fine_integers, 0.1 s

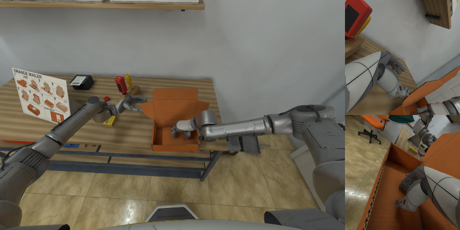R 535 -70 820, 3 5 -100, 36 93 6, 34, tips 15 26 133, 25 76 135, 6 76 135, -12 76 131. L 675 138 954, -18 -97 -14, -98 19 0, 50, tips 13 -18 134, 25 -83 135, 6 -84 135, -11 -84 132. Base. Head -3 50. Camera 130 -2 1505, 64 -3 -77, -5 -100 0
53478,-6972,81957,5704,30702,835,3360,1462,2620,13342,2467,7589,13499,645,7611,13524,-1179,7645,13136,67539,13835,95398,11602,-14046,10137,4959,1320,-1783,13404,2461,-8341,13507,617,-8384,13550,-1111,-8401,13176,0,0,0,-513,8709

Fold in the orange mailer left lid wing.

53333,-7245,80635,5758,30710,1074,4187,1356,1794,13466,2465,7591,13496,648,7653,13571,-1180,7648,13133,67244,12204,95292,11630,-14057,10143,4975,1353,-1849,13407,2460,-8294,13523,634,-8423,13610,-1107,-8398,13179,-3,3,2,-534,8711
